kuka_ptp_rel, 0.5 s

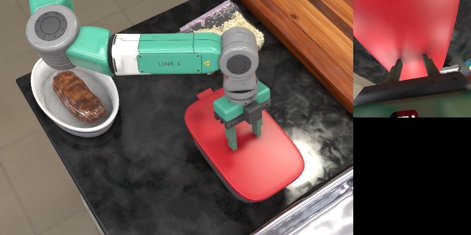R joints 27 78 -83 83 62 -85 55, 629 135 1013, 32 0 -95, 1 100 0, 54. Torso joints 195. Camera 963 -282 1911, -43 30 -85, 54 84 2

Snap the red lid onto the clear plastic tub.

PTP_REL {A1 -0.69, A2 2.92, A3 1.30, A4 -0.79, A5 2.36, A6 -1.46, A7 -0.46}
GRIP(94.0)
